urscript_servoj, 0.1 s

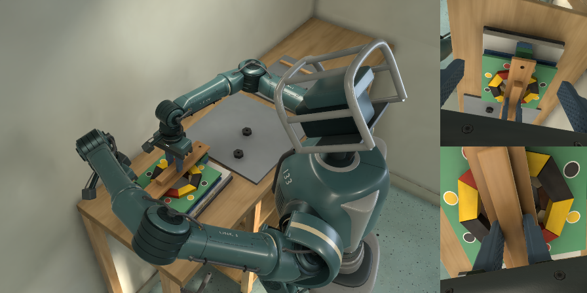R joints 93 22 -90 86 -87 91 -13, 490 -63 133, -1 0 -100, 97 -22 -1, 23. L joints 128 31 -126 80 -40 78 108, 510 157 255, -7 -28 -96, 97 -26 0, 110. Torso joints 404. Base. Camera 6 758 1139, 27 -66 -70, -93 -38 0
servoj([1.6249, 0.3812, -1.5774, 1.5062, -1.5125, 1.5900, -0.2214]) # right
rq_move(201) # right
servoj([2.2277, 0.5491, -2.1999, 1.3877, -0.7066, 1.3622, 1.8931]) # left
rq_move(0) # left
set_torso([0.404])
set_base([0.000, 0.000, 0.0000])

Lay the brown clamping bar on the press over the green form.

servoj([1.6238, 0.3814, -1.5781, 1.5067, -1.5140, 1.5888, -0.2214]) # right
rq_move(255) # right
set_base([0.000, 0.000, 0.0001])
